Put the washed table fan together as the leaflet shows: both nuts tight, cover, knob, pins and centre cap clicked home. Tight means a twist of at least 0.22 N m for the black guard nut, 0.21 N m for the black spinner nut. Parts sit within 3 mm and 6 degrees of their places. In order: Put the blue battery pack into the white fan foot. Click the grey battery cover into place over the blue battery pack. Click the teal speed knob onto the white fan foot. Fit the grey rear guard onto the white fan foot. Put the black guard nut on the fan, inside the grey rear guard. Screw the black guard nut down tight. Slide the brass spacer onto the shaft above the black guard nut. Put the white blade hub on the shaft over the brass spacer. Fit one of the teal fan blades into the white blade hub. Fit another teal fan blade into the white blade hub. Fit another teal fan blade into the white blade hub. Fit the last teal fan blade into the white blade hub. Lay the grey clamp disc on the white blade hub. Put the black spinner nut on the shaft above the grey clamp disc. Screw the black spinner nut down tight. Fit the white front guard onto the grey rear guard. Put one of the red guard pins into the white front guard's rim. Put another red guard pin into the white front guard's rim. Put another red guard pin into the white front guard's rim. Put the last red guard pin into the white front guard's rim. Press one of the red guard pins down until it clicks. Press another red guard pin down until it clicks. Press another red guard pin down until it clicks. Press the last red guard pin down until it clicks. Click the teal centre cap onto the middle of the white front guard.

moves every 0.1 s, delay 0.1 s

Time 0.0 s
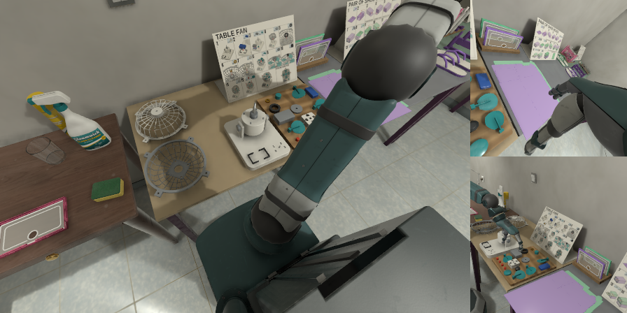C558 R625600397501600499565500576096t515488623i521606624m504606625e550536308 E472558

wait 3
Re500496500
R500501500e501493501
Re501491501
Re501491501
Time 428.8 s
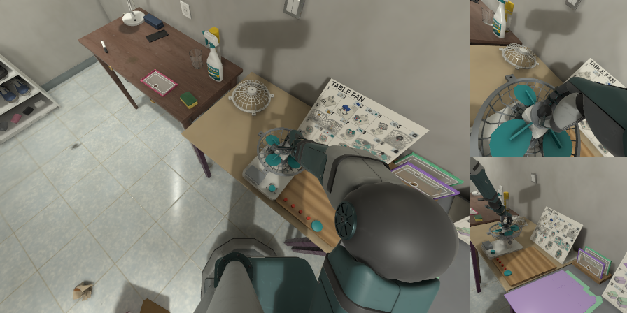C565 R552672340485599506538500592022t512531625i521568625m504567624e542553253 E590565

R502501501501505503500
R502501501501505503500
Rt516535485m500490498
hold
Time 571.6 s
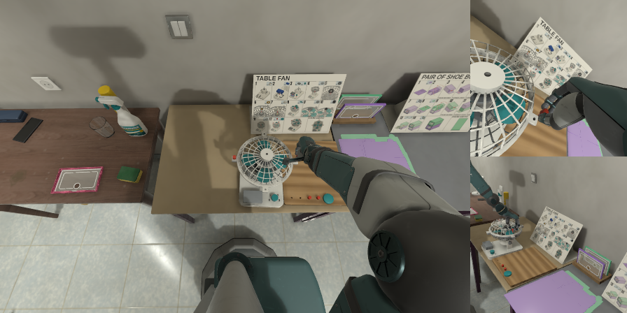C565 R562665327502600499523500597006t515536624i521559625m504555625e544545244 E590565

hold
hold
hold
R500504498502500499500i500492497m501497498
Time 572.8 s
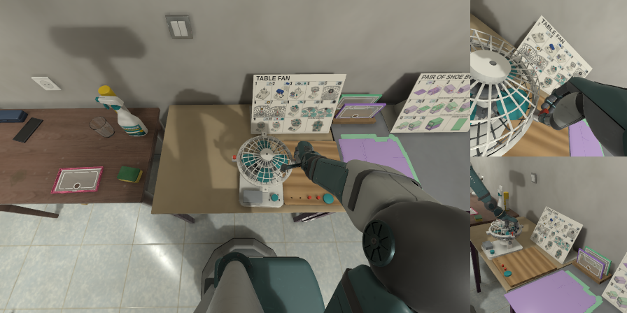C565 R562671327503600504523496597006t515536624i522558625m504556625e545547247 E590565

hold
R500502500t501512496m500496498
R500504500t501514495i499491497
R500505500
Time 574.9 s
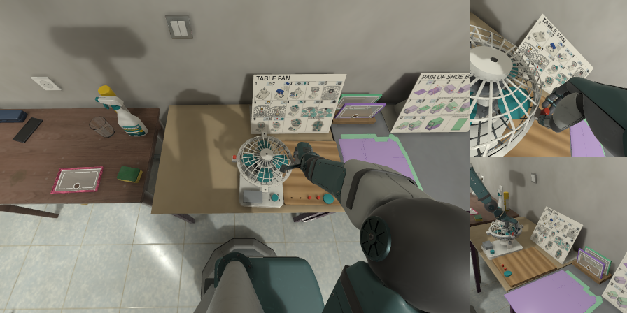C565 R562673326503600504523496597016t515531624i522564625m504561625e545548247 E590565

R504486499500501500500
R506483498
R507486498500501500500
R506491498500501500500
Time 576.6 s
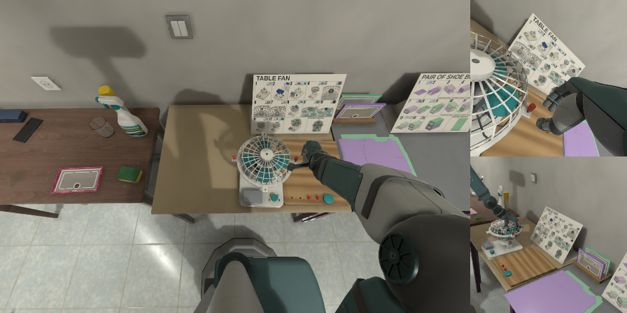C565 R569667324503600505528495596027t514526624i521568625m504568625e547545243 E590565

R536525478503509499500
R535525477503509499500
R526519481502506499500
R517512487501504499500
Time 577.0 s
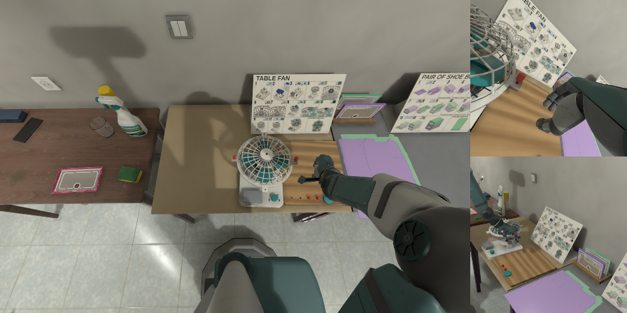C565 R582678315505600508539491592027t514526624i521568625m504568625e554549245 E590565

hold
R504501498
hold
hold
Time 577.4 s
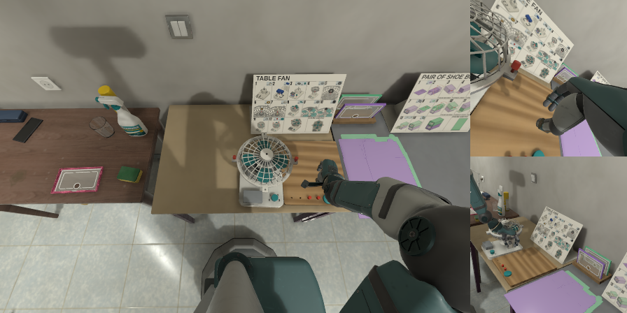C565 R585680313506599508541490591027t514526624i521568625m504568625e557551246 E590565

B499500500
B490500500
B476500500
B463500500
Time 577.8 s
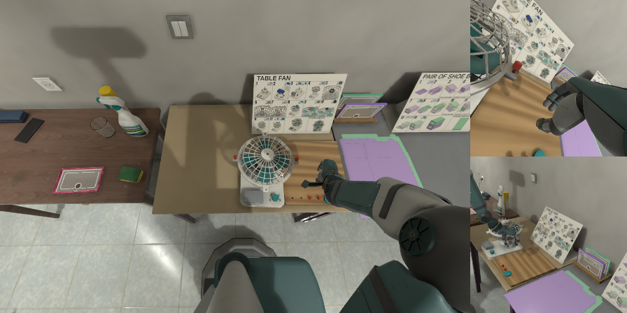C565 R585680313506599508541490591027t514526624i521568625m504568625e557551246 E590565

B457500501
B462500500
B476500500
R502501499
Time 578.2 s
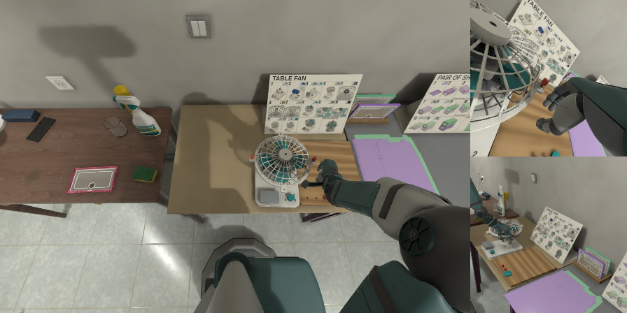C565 R586679313506599508541490591027t514526624i521568625m504568625e560551246 E590565

hold
hold
hold
hold
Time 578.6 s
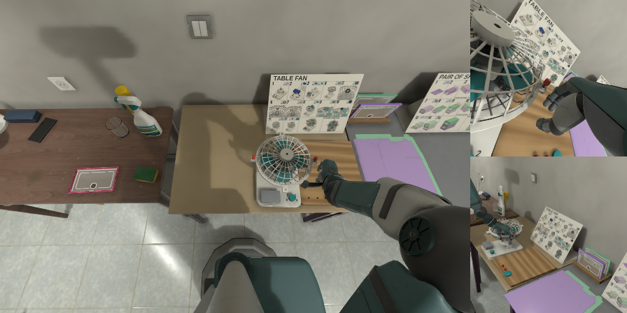C565 R585680313506599508541490591027t514526624i521568625m504568625e557551246 E590565

hold
hold
hold
R503504497500501500500
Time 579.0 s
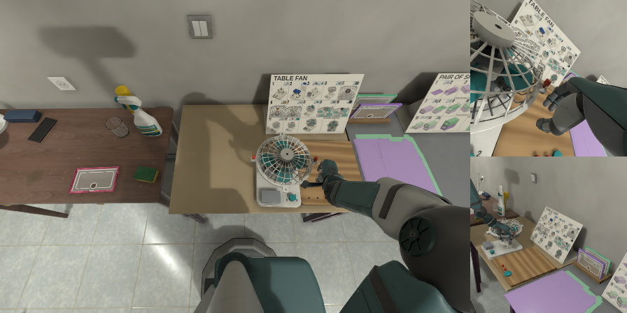C565 R585680313506599508541490591027t514526624i521568625m504568625e557551246 E590565

R507509494501502500500
R512517490501503499500
R518525485501505499500
R523533479502507499500
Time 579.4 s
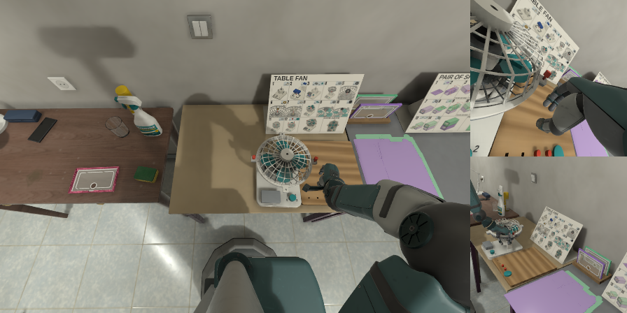C565 R589685310507599509544489589027t514526624i521568625m504568625e560554247 E590565

R526537476502508499500
R524535476502507499500
R520529479502506498500
R515520485501504498500
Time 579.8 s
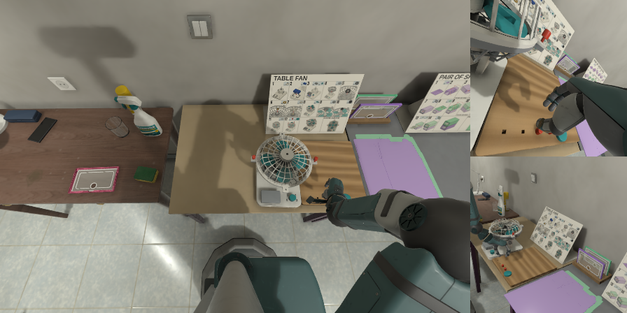C565 R599700301509599511553486584027t514526624i521568625m504568625e569565251 E590565

R509513490501503499500
R504506495
hold
R501500499
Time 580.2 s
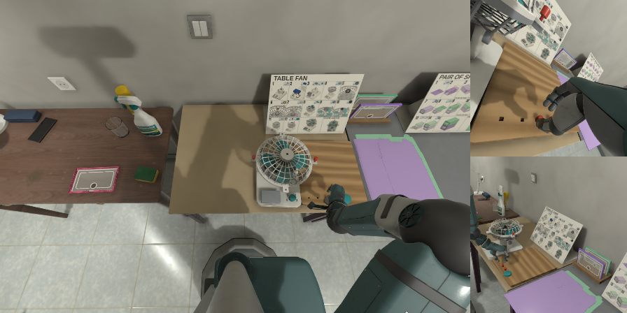C565 R602704298511599512556484582027t514526624i521568625m504568625e574570252 E590565

hold
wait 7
R502502500
R505505499499501500500
R505511499
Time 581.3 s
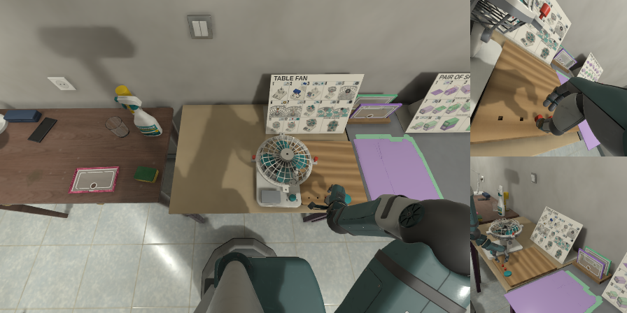C565 R603705297511599512556484582027t514526624i521568625m504568625e575571252 E590565

R504515499
R502514500
R500510500
R500505500
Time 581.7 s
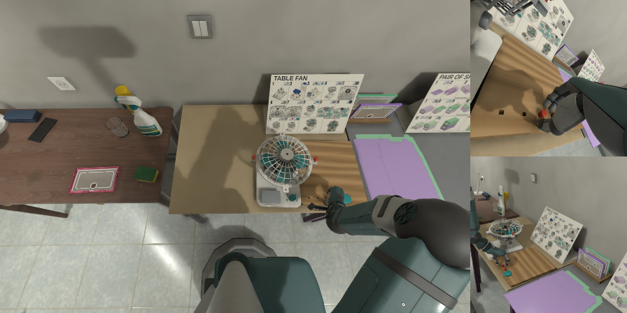C565 R604711297511599511556485581027t514526624i521568625m504568625e577575253 E590565

hold
hold
Rt501504500i500496500m500496500
hold
Ri500495500m500496500
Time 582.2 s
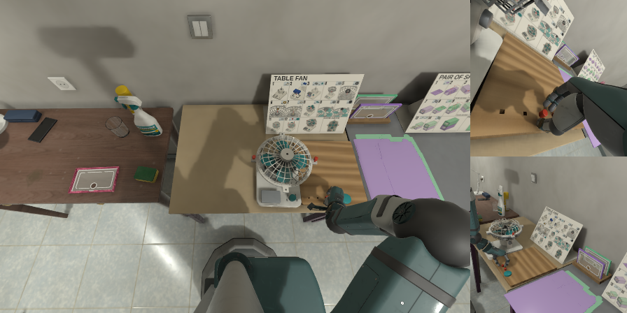C565 R604711297511599511556485581024t515527624i521566625m504566625e577576254 E590565

Rt500503500i500495500m500496500
Rt500503500i500495500m500496500
Ri500495500m500496500
Rt500503500i500495500m500496500
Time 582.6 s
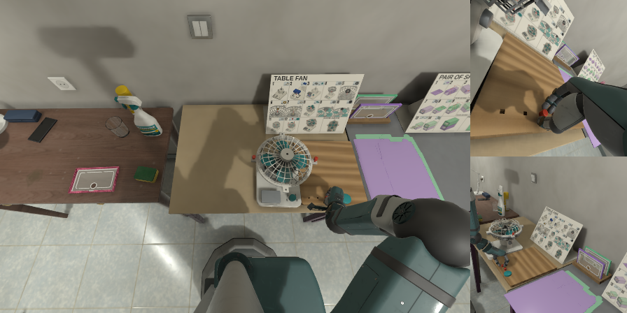C565 R604711297511599511556485581016t515530624i521560625m504561625e577576254 E590565

Rt500503500i500495500m500496500
Rt500504501i500500499m500496501
Rt500498500m500496500
Rt500498500i500501500m500495500
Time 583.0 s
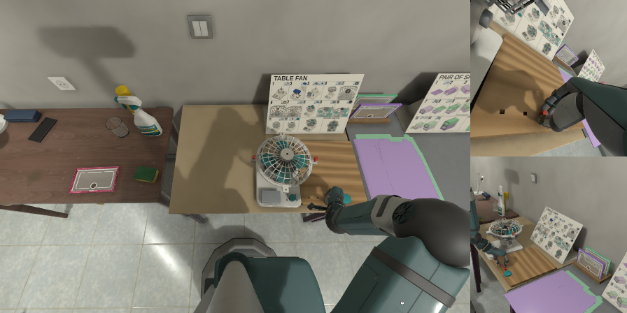C565 R604711297511599511556485581010t515532625i521558625m504557626e577576254 E590565

Rt500502499m500499499
Rt501507499i500498500m500499499
Rt501511498i500495498m501499499
Rt501512497i500494497m501497498
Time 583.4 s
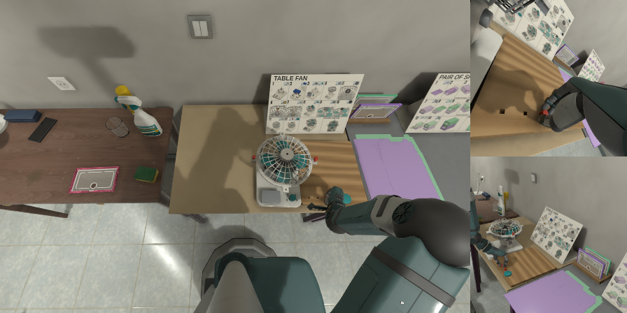C565 R604711297511599511556485581008t515534624i521558625m504556625e577577254 E590565

hold
R500500500t500509497m500495498
R500499500
R500498500
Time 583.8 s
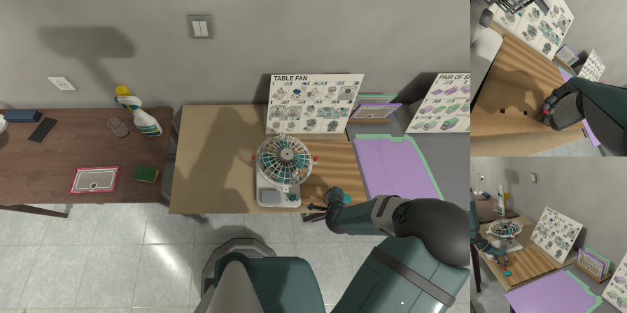C565 R604711297511599511556485581006t515535624i522557625m504556625e577576254 E590565

R500495500m500496498
R500492500
R500489500
R498480500
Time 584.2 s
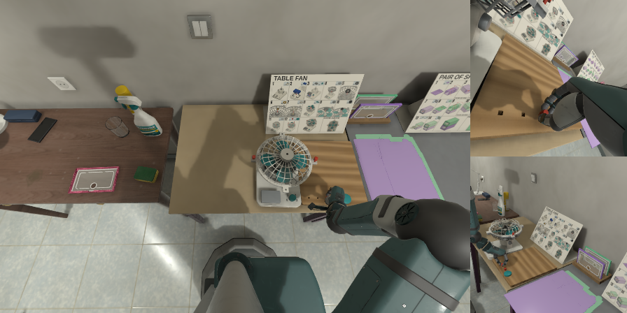C565 R604709297511599511556485581006t515535624i522557624m504555625e576575253 E590565

R496467501500499500500
R489457502500498500500
R478452504500496500500
R467453506500493500500
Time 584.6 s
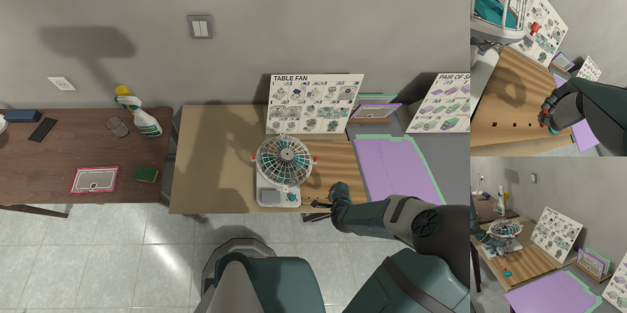C565 R602697298511599512555484582006t515535624i522557624m504555625e572563249 E590565

R457458507500491500500
R451463505499490500500
R448465504499489501500
R447465502500489501500
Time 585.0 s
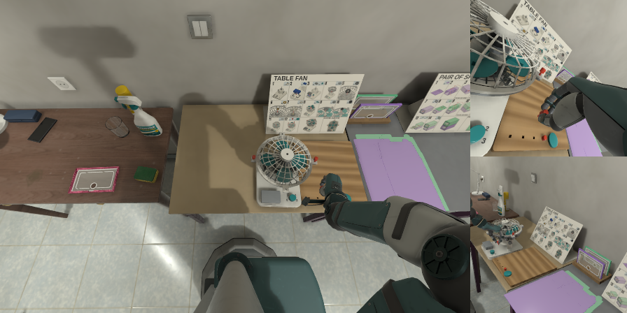C565 R583676300509599513543484589006t515535624i522557624m504555625e558547241 E590565

R447465500500489501500
R448466497500489500500
R450468495500489500500
R457481494500490501500
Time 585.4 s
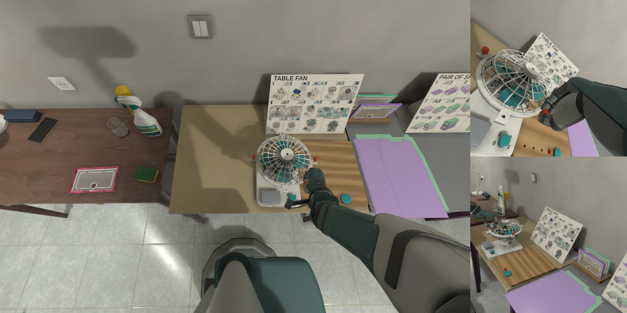C565 R562662299507599514528484595006t515535624i522557624m504555625e544535229 E590565

R465503495499492501500
R477517497499495501500
R488519499
R495513500
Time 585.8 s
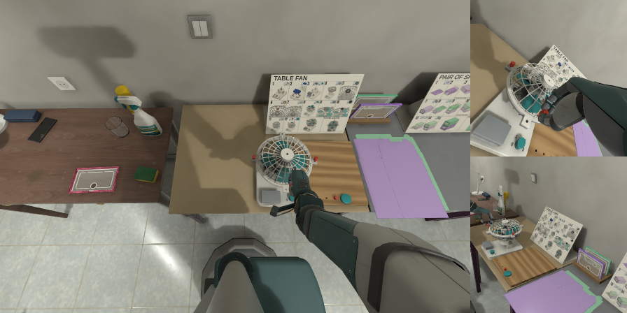C565 R550663297505599514519485597006t515535624i522557624m504555625e539533226 E590565

hold
hold
hold
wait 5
R500502500498499500500
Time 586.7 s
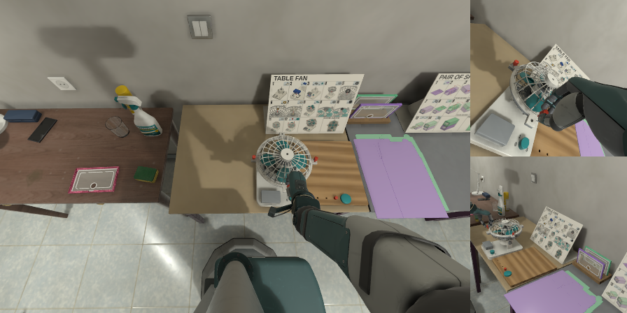C565 R549665297505599514518485597006t515535624i522557624m504555625e539535230 E590565

R499504501495499500500
R499506501492499501500
R499507501491499502500
R499508501493499501500
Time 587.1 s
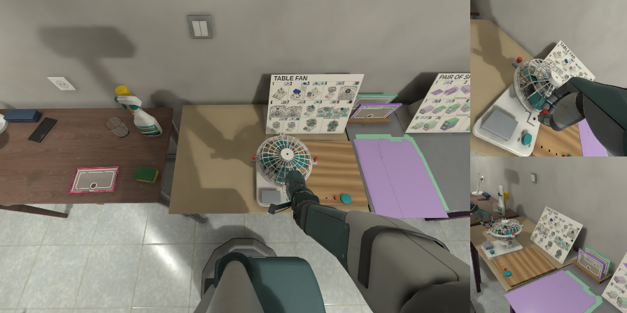C565 R549667297504600506517494598006t515535624i522557624m504555625e539535231 E590565

R500508501496499501500
R500507500
R500506500
R500503500500500500500
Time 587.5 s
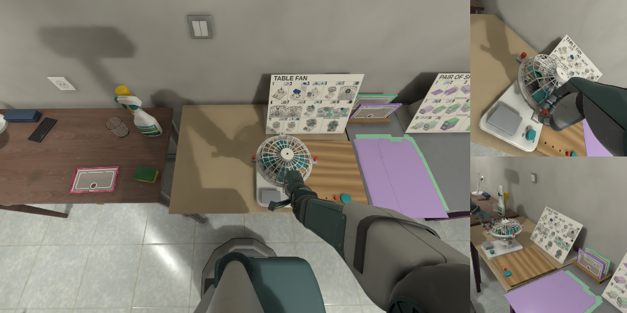C565 R549670297503600501517499599006t515535624i522557624m504555625e539537233 E590565

hold
hold
R500498500
R500493500
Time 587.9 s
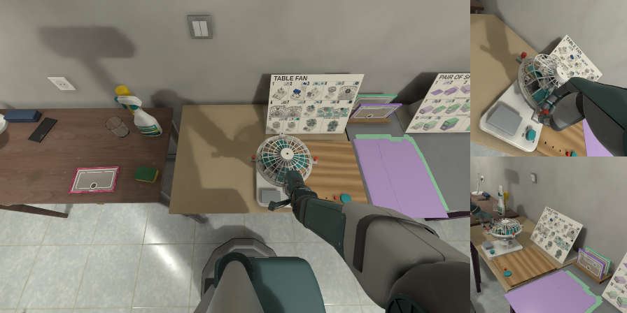C565 R549670297503600501517499599006t515535624i522557624m504555625e539537234 E590565

R500489500
R500488499
hold
R500498500
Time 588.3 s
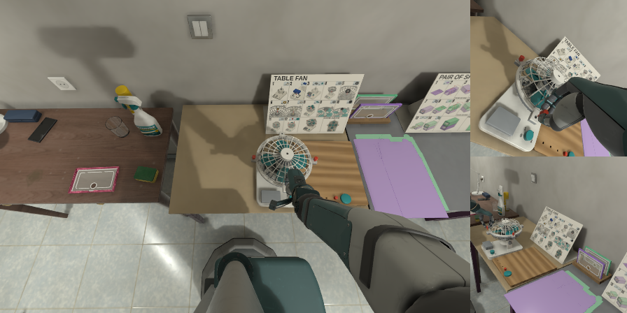C565 R549666297503600500517499599006t515535624i522557624m504555625e539535230 E590565

hold
hold
hold
hold
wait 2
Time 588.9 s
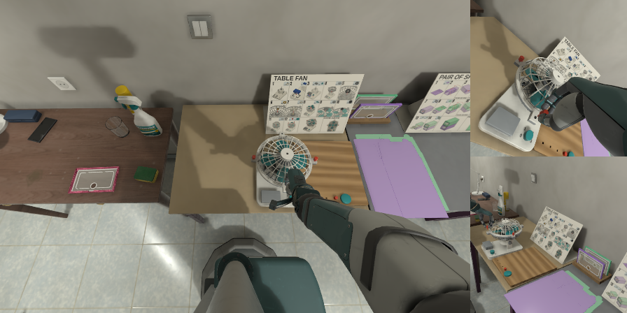C565 R549666297503600500517499599006t515535624i522557624m504555625e539535230 E590565

hold
R500503501499500500500
R501507502498501501500
R501509502t499509497i499496499m501495498
R500509501
R500507500
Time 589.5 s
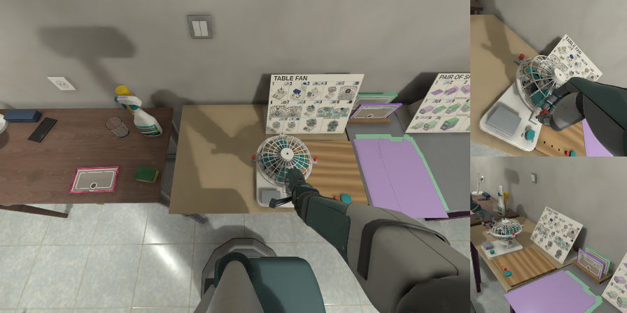C565 R549669298502600499517501598006t515535624i521557624m504555625e539536232 E590565

R500505500
R500504500
R500503501
hold
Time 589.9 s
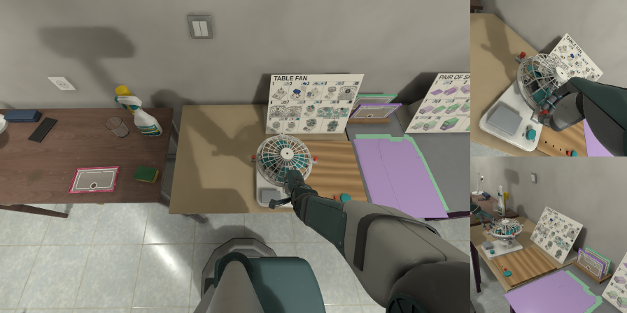C565 R549670298502600499517500598006t515534624i521557625m504554625e540537234 E590565

hold
R499500501
R499498500
R499500500
R499503500
